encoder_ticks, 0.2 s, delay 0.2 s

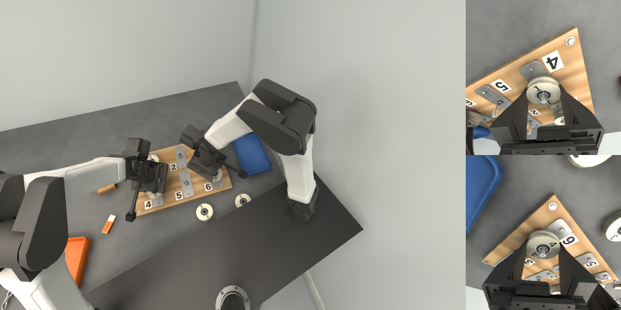R joints 31 22 124 20 91 0, 337 -138 788, 21 11 -97, -51 86 -1, 59. L joints 33 32 108 24 90 0, 383 86 785, 22 -15 -96, 56 83 0, 59. Camera 13 -33 1490, 45 -25 -86, -49 -87 0
2398,2297,3459,2279,3081,2049,59,2429,2417,3277,2321,3070,2045,59

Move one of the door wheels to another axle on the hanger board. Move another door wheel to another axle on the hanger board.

2398,2296,3455,2287,3081,2049,57,2429,2411,3273,2332,3069,2045,56
